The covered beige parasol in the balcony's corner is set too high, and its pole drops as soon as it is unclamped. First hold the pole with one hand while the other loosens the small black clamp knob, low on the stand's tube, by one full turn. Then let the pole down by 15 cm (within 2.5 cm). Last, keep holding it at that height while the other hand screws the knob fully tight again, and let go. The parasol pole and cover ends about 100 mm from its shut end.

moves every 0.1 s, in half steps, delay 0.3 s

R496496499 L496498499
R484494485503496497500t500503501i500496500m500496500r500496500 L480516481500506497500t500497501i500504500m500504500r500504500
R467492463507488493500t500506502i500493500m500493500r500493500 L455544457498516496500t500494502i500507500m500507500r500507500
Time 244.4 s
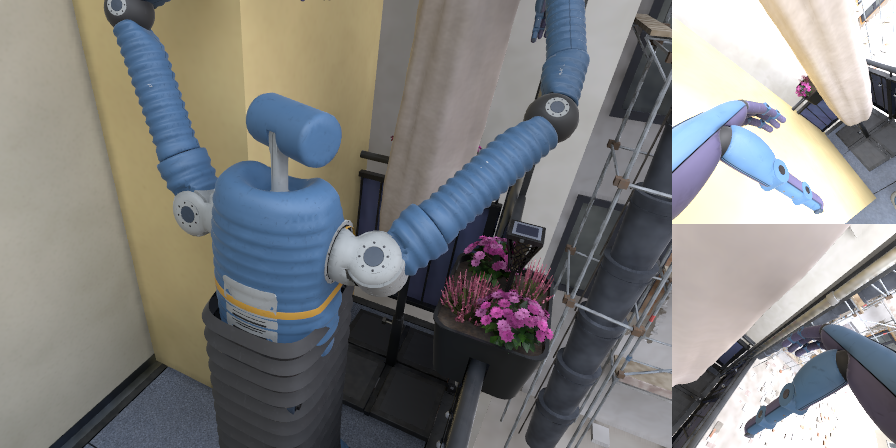C532 R655545604500600500544500590116t515473639i523611642m506611642r489611637e629575495 L489526581500600500456500410116t515527639i523389642m506389642r489389637e373538551

R452488443511484491500t500509502i500490500m500490500r500490500 L433562439498522493500t500491502i500510500m500510500r500510500
R443486441511484491500t500509501i500490500m500490500r500490500 L428568434498524493500t500492501i500505500m500505500r500505500
R443490443511484491500i500495500m500495500r500495500 L431570439498524493500i500505500m500505500r500505500
R446496449510484490500t500505500i500496500m500495500r500495500 L434572445496524493500t500495501m500502500
R447500455511482491500t500508502i500495500 L436572448496524493500t500490502i500507500m500504500
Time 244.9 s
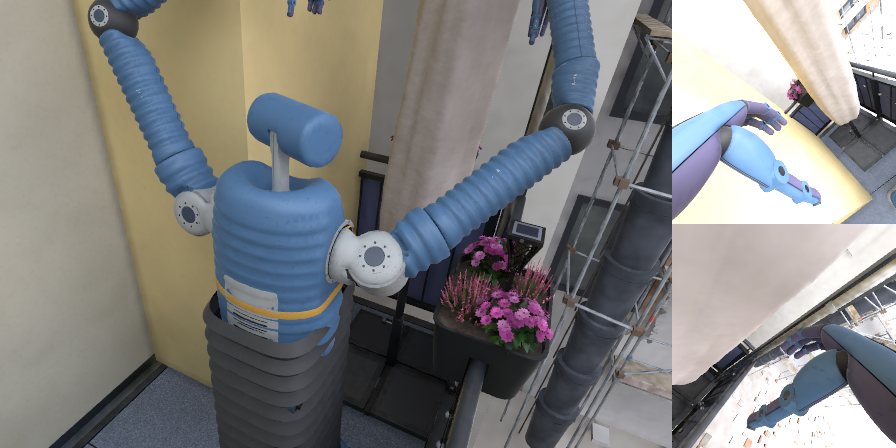C532 R649544597505600506536493593106t515481641i523602642m506602642r489602637e635578486 L480536572503600499446501416106t515519641i523398642m506398642r490397637e361545552

R442500459511482491500t500502500i500499500m500499500r500499500 L436572448496524493500t500501500i500501500m500501500
R438500460511484491500i500499500m500499500r500499500 L435572446494524492500
R434498465512484490500i500501500 L432572446493524490500
R430500472511482488500 L427574452493524490500
R427502478511482488500t500499500 L424574461494524489500
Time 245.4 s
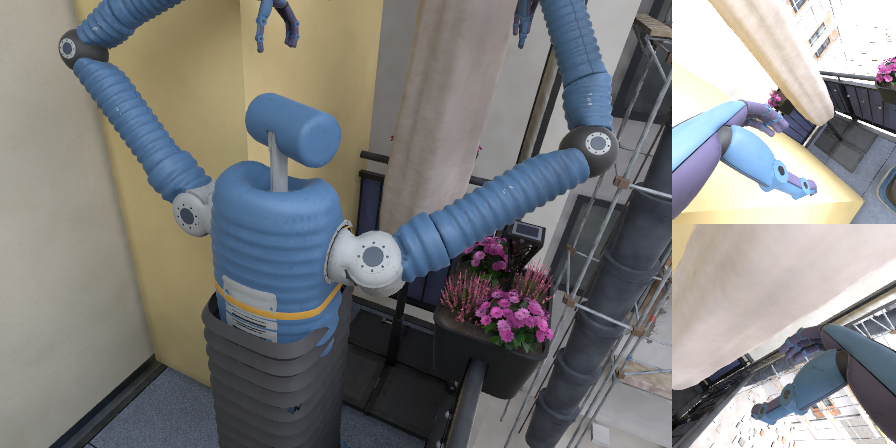C532 R634544585513598518520480596091t515490642i523595642m506596642r490597637e643585473 L463556557509599496428504430094t515512642i523403642m506402642r490400637e337565555

R428504486511484491500 L421574469491522486500
R428504495511484491500 L420576476488520486500
R428506500512482490500 L420576488490518485500
R429508505512482490500 L418576499490516482500
R431508509512482490500 L417574512487514479500
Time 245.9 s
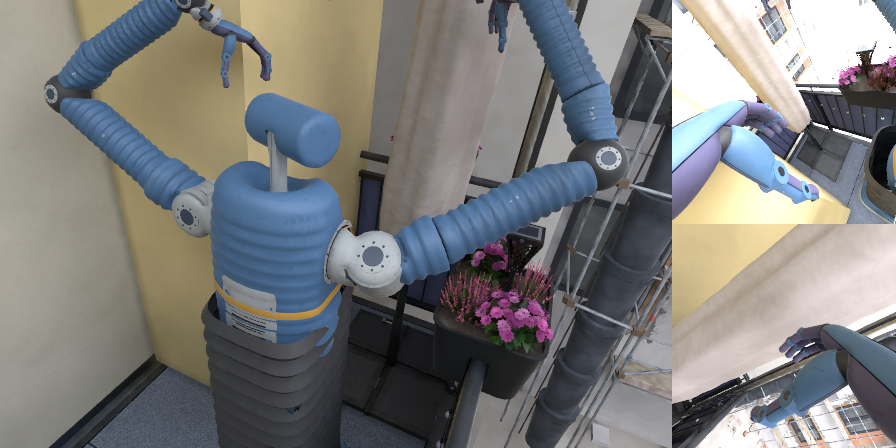C532 R616545580520593531502468595093t515487641i523595642m506595642r490596637e647590467 L444577546519597486416509447099t515516641i523402642m506402642r490401637e317596559

R430508516511484488500 L418574522485512478500
R433510521512484490500 L422574530485508478500
R436512527512482490500 L422574533482504478500
R438514530512482490500 L424576533480500481500
R441514535512484490500 L427580530477498484500
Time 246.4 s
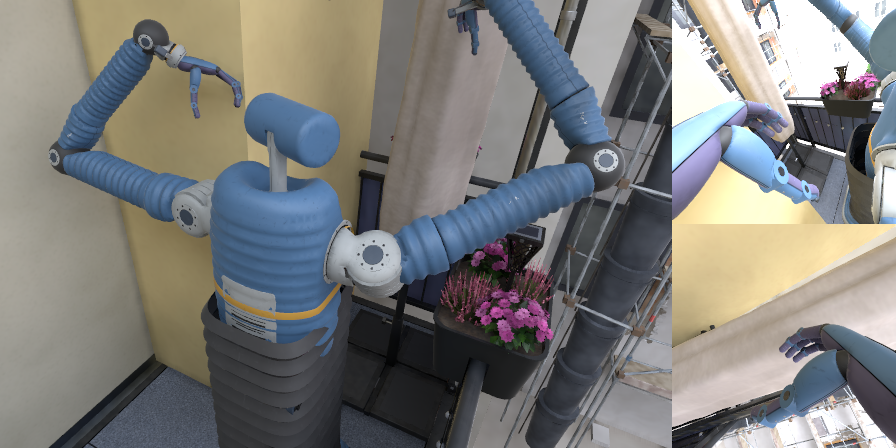C532 R597547584524586544484459590093t515487641i523595642m506595642r490596637e648592469 L422598549534590472412520457099t515516641i523402642m506401642r490401637e305644562

R444512541512484490500 L433586524473496485500
R446514545511484491500 L438590521470496488500
R447516549513486493500 L447596518467496491500
R450516555514486491500 L455602512464498494500
R453518558514486491500 L465604508463498495500
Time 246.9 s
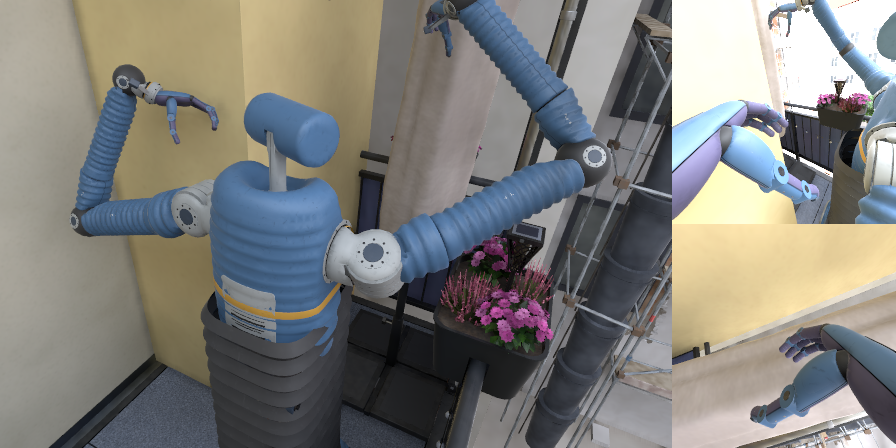C532 R580551596524578557466452581093t515487641i523595642m506595642r490596637e647594478 L403620557550573454417525450099t515516641i523402642m506401642r490401637e311695555

R455518559514486491500 L473600505463498498500
R455518559514486491500 L483594500465500499500
R456518560514486491500 L493586496465502499500
R456518563515486493500 L500576494462502500500
R458520565514488494500 L507568493463502501500
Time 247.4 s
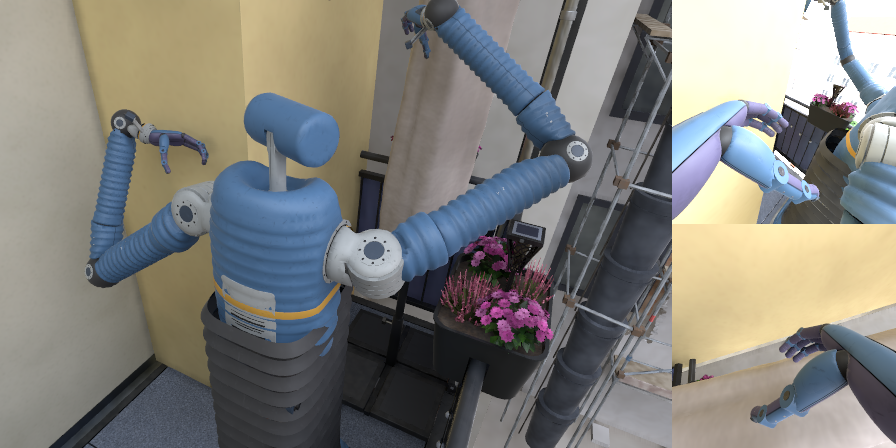C532 R567556613522569569452446569093t515487641i523595642m506595642r490596637e644598491 L393647559555551433419511442099t515516641i523402642m506401642r490401637e325731534

R458520565514488494500 L513562493463502501500
R459520563515490493500 L515556493463502501500
R462522563515490493500 L517552491463504501500
R462522563515490493500 L520550491463504501500
R468524566517492494500 L521548492463502501500
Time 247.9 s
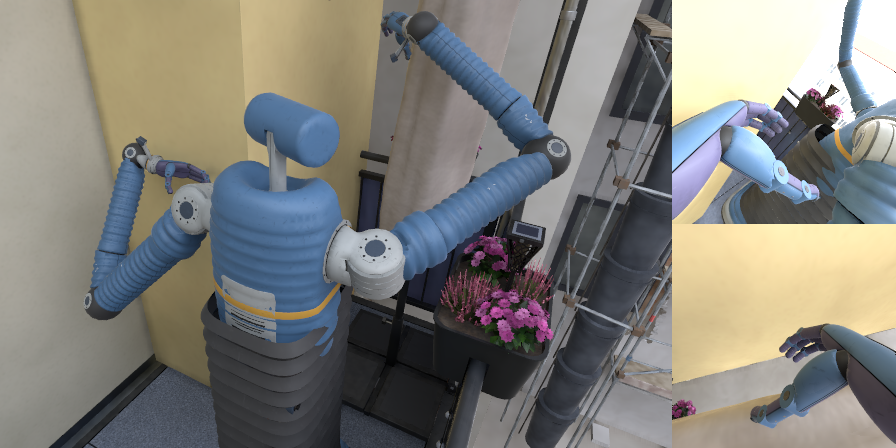C532 R555561632518558579440442556093t515487641i523595642m506595642r490596637e640603505 L394665558553523419418490444099t515516641i523402642m506401642r490401637e332744511

R470524566517492494500 L524544492463502501500
R475526567517492494500 L527542492463502501500
R482526568517494494500 L528542491463500501500
R483526567518496495500 L531546491463498501500
R486528567518498495500 L535548492465496502500
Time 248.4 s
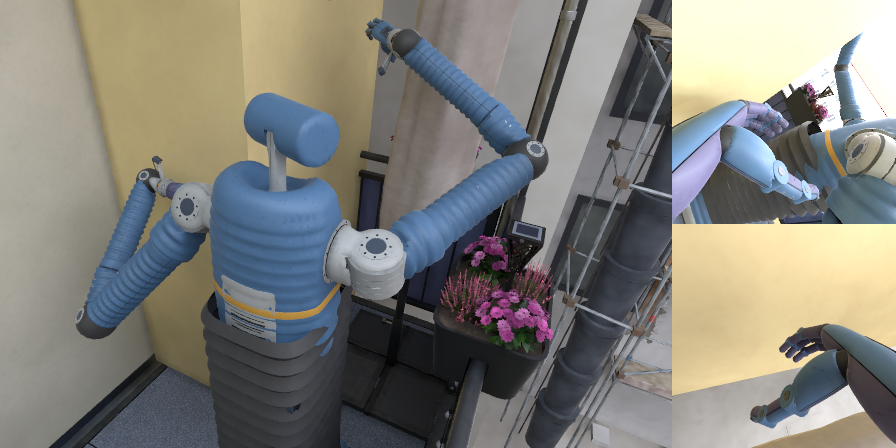C532 R545567651515545588432440542093t515487641i523595642m506595642r490596637e634611520 L400677556550493414416472453099t515516641i523402642m506401642r490401637e334746493

R490522548514498497500 L528536494473496502500
R496508518507500498500 L513514495
L503500494499498501500
R503494494
hold
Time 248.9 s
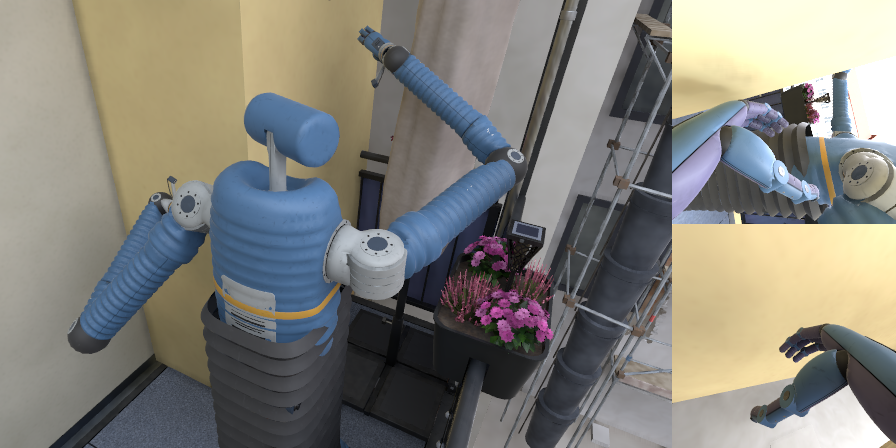C532 R541574669514532594429437532093t515487641i523595642m506595642r490596637e628622532 L407688555552468420417458463099t515516641i523402642m506401642r490401637e336745478

R499506516504500498500 L511514497490498502500
R493520543511500497500 L528540496476494502500
R489532561517502497500 L539558493466490504500
R487532563517504497500 L545564490465488505500
R486532558517504497500 L551570487465486508500
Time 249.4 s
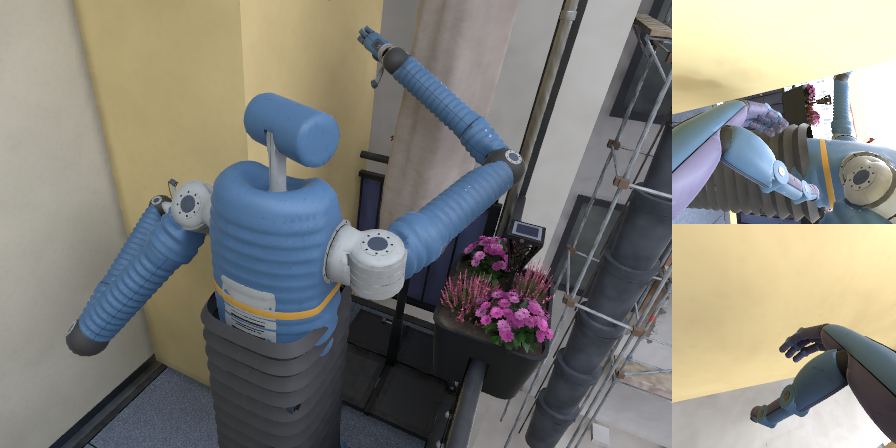C532 R541575671514530594428437530093t515487641i523595642m506595642r490596637e628624533 L409690555553465423418455464099t515516641i523402642m506401642r490401637e337745476

R487532554516506498500 L552574486468484511500
R489536553516508498500 L555578486469482512500
R488538550516510498500 L558580486471480513500
R490542546514512500500 L559584484471480516500
R491546541513512498500 L560586486472478518500
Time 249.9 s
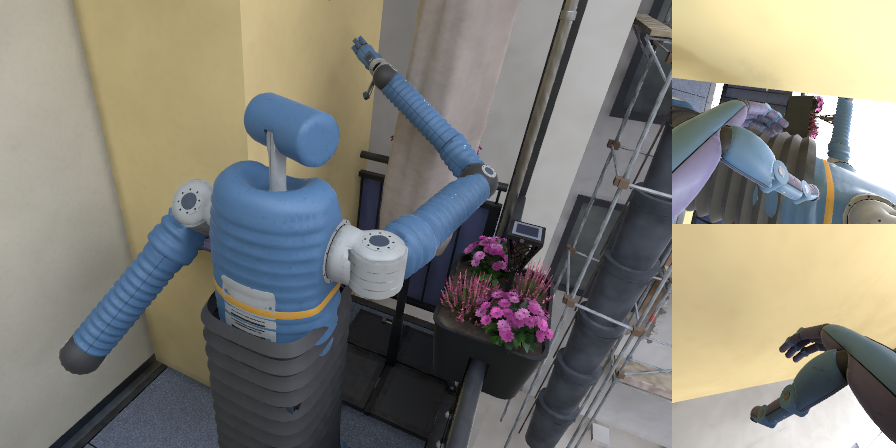C532 R537584688519516597428435524093t515487641i523595642m506595642r490596637e617642546 L422709554564447445425440471099t515516641i523402642m506401642r490401637e342743458

R495552534513512498500 L559586487475476518500
R502558524511512497500 L559584490478474520500
R506568514510510496500 L562584493482474524500
R507572504511510494500 L565582498486474526500
R508580497510510493500 L564580506492472526500
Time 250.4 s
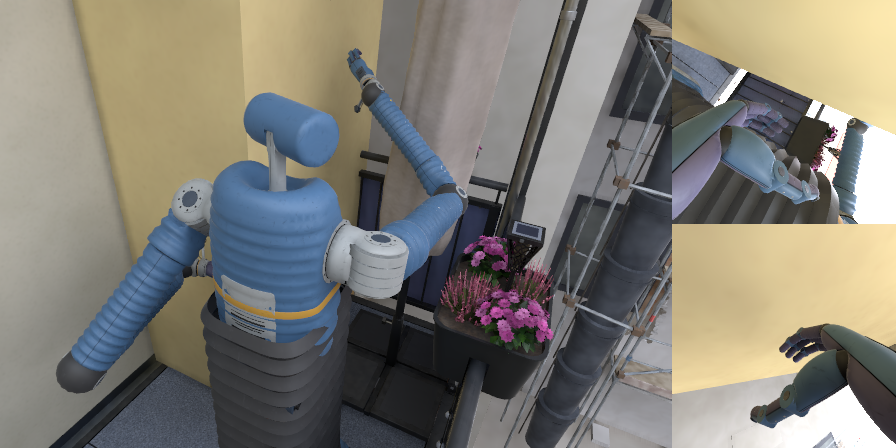C532 R535597700528504596429434524093t515487641i523595642m506595642r490596637e602665557 L439732553580446474440424475099t515516641i523402642m506401642r490401637e350740441

R507584493508508494500 L561576511498470526500
R507584487507510493500 L558570511505472527500
R507586484505510491500 L554562510512476528500
R505586480505510491500 L547552509518480528500
R508588477504512493500 L540546505525484526500
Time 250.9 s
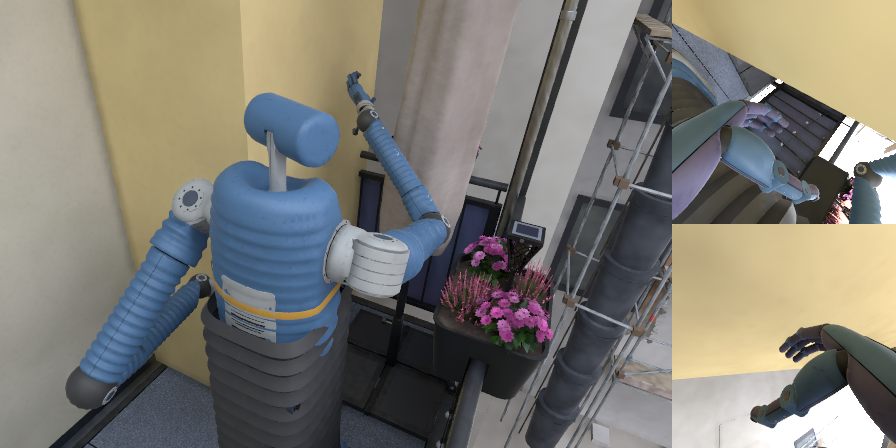C532 R538618701536495593428436525093t515487641i523595642m506595642r490596637e593691555 L456756556593463500465411470099t515516641i523402642m506401642r490401637e361740431

R508586474503512491500 L545540502529492522500
R508582472501512493500 L557534499532500519500
R508582472500512492500 L575528505530508518500
R505580472500512492500 L592526513527514518500
R506578470500512492500 L600526520522522515500
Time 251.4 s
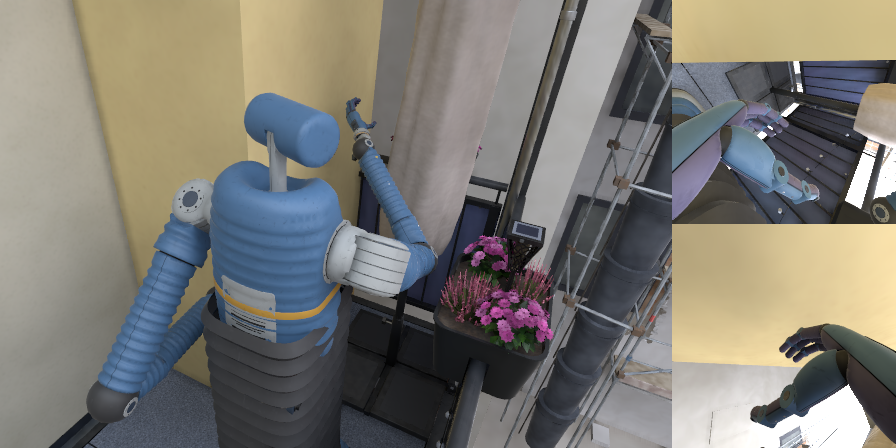C532 R540642696545489589425441530093t515487641i523595642m506595642r490596637e585716547 L469771558598483508490415448099t515516641i523402642m506401642r490401637e376743424

R505578469498514493500 L600526523517528514500
R505580466497514492500 L589530511512534511500
R505582463497516492500 L580536488507536510500
R505580460497516492500 L579540484503538508500
R502580460494516492500 L585538495499538507500
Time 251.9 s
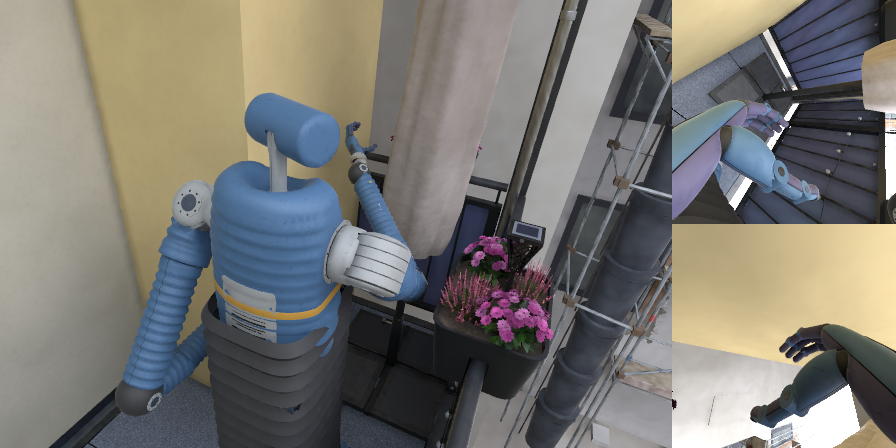C532 R542665688554487583425447540093t515487641i523595642m506595642r490596637e577734536 L494780561599497487488427432099t515516641i523402642m506401642r490401637e384757438

R506580462494516492500 L590532522496538507500
R505578463494516492500 L592524549495536509500
R503576462491518492500 L595518563492536509500
R503576459491518492500 L598518563489536509500
R502576458491518492500 L600520557487534507500
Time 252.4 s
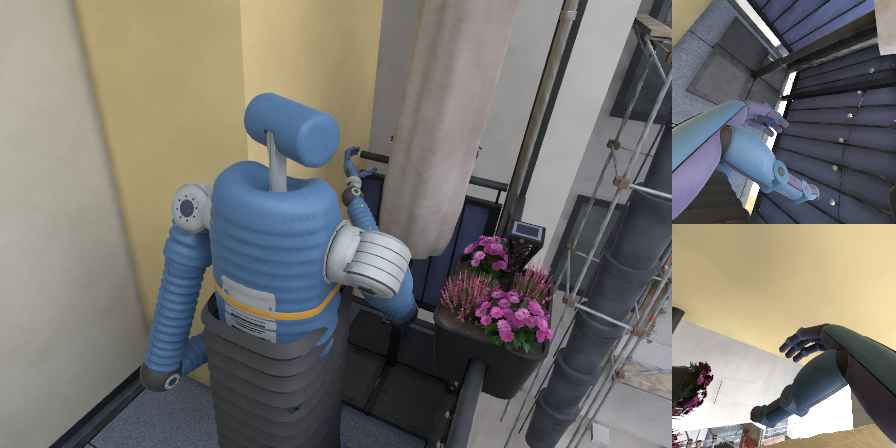C532 R543687678564485576428455552093t515487641i523595642m506595642r490596637e569750522 L517790561589502454470426439099t515516641i523402642m506401642r490401637e387770467

R502574458491518492500 L603522551485532505500
R503572456488518492500 L603528546482532502500
R503574456488518492500 L603534543479528496500
R503574456488518492500 L596534550477526492500
R502574455487518490500 L586532566479524491500
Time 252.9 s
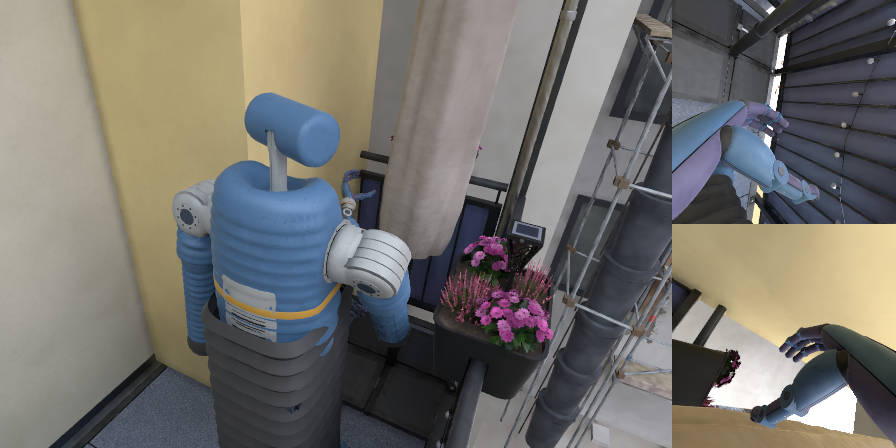C532 R544707668573486567434465566093t515487641i523595642m506595642r490596637e562760509 L540796574571499430459419459099t515516641i523402642m506401642r490401637e408779510

R502572455486518492500 L576522583480524489500
R503570456486518492500 L566510590480526489500
R503550467490512493500 L544498570484520493500
R501522484 L519496532
R498500493500502500500
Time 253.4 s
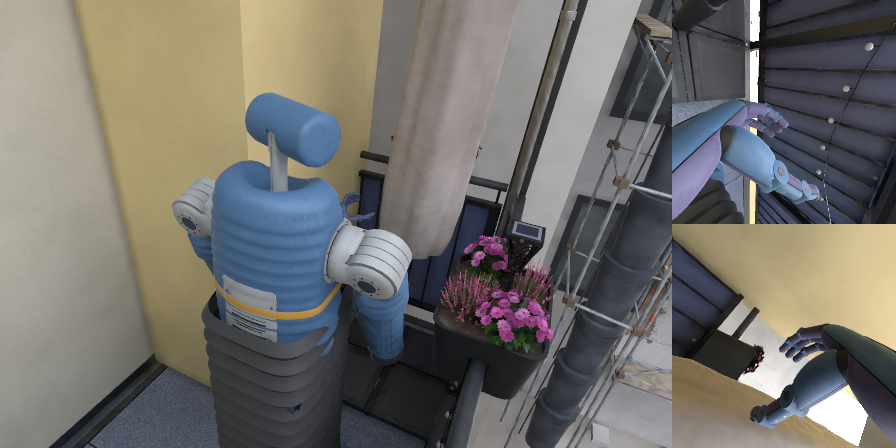C532 R545728656582487555443479579093t515487641i523595642m506595642r490596637e556768497 L563804589550478416445417489099t515516641i523402642m506401642r490401637e440772542

hold
R499494499
L507498496
L521498490500500500500
L524498487
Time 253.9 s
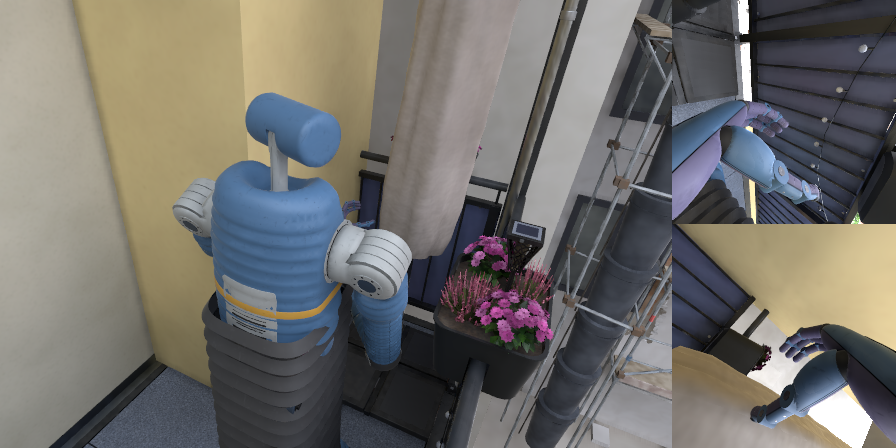C532 R545735652585487551447484583093t515487641i523595642m506595642r490596637e554770493 L569803598542470414442419500099t515516641i523402642m506401642r490401637e453764555

hold
R500496497 L501496496
hold
hold
hold
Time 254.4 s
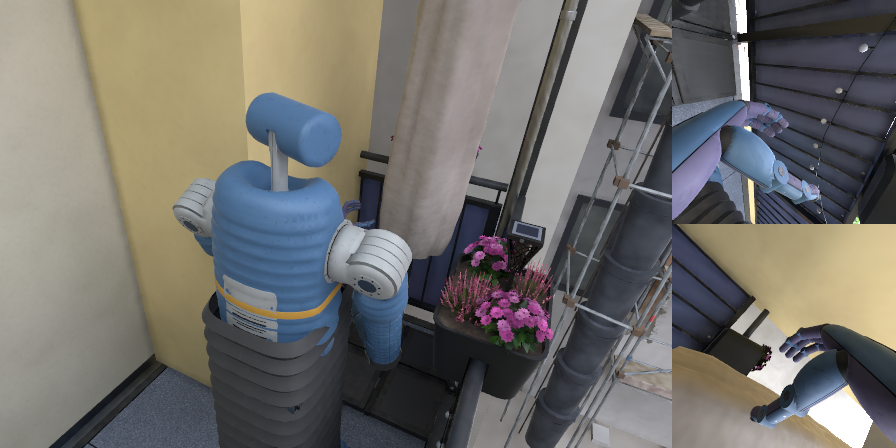C532 R545735652585487551447484583093t515487641i523595642m506595642r490596637e554770493 L572804597542470414442419500099t515516641i523402642m506401642r490401637e456763555

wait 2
R500494497e506506506 Le501508501
Re504512507
L499496499
Re500514508 L500492500e499516501
Re502516510 Le499520501
Re502522510 Le497528500
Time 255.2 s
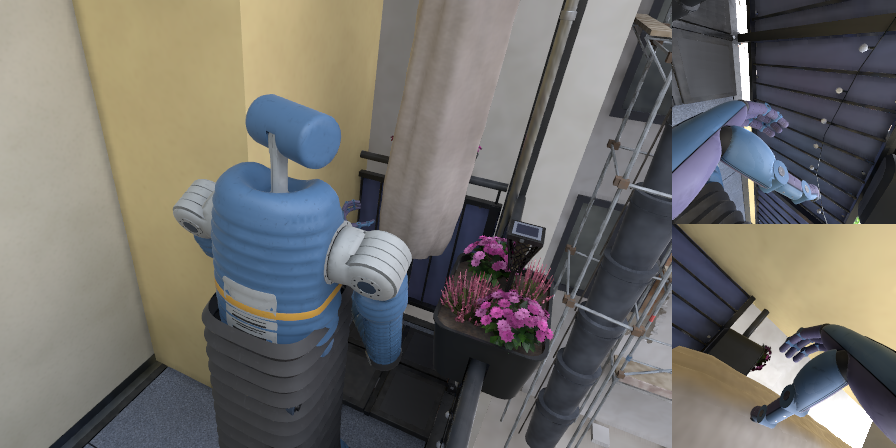C532 R545735652585487551447484583093t515487641i523595642m506595642r490596637e554771494 L572804597542470414442419500099t515516641i523402642m506401642r490401637e455765554

Re502520510 Le497526500
Re500522511 Le497526500
Re500524511 Le497530500
Re502526513 Le497532500
Re503528514 Le497534500
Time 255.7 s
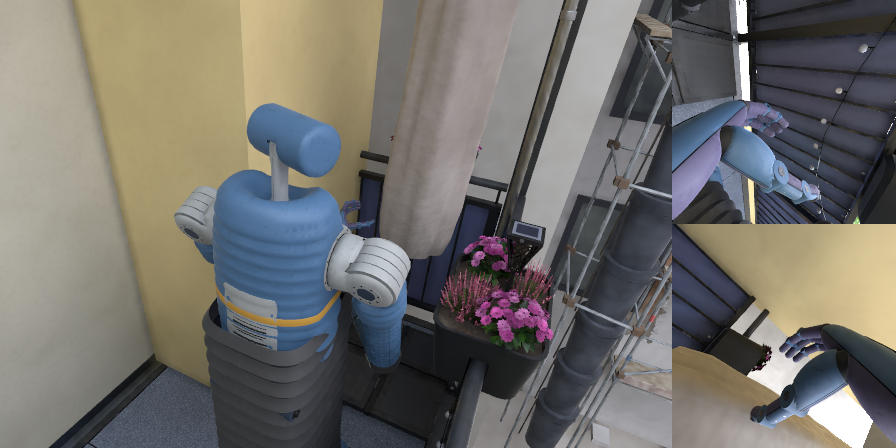C532 R545734652585487551447484583093t515487641i523595642m506595642r490596637e555776495 L572803597542470414442419500099t515516641i523402642m506401642r490401637e453772554

Re502530516 Le497536500
R501492499e500532517 L500494500e497538500
R500492497e502532518 Le497540503
Re503534520 Le497542503
Re503534520 Le499544501
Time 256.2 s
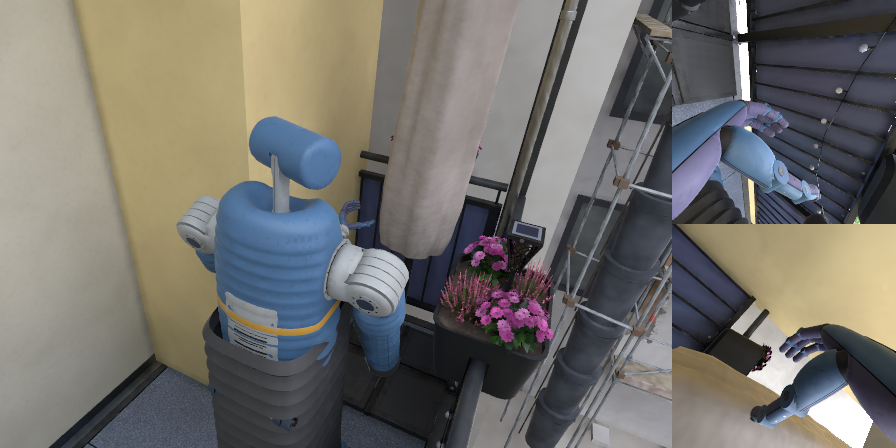C532 R545735652585487551447484583093t515487641i523595642m506595642r490596637e555783498 L572803597542471414442419500099t515516641i523402642m506401642r490401637e452781553

Re502534521 Le499544501
Re502534521 Le500544503
Re503534523 Le502544504
Re502534524 Le500544506
Re502534524 Le500544506
